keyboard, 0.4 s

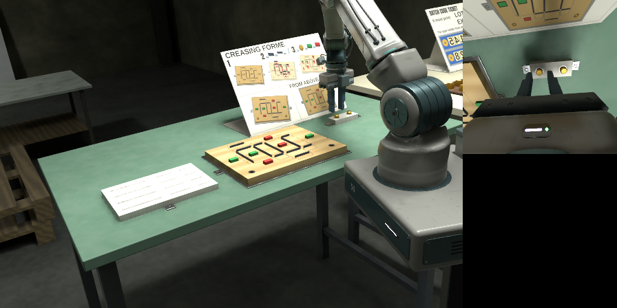R 309 462 1452, 0 100 -1, 87 1 49, 30. Base. Camera 517, -4 38 92, 100 10 0

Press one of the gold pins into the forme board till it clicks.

> f5 s1
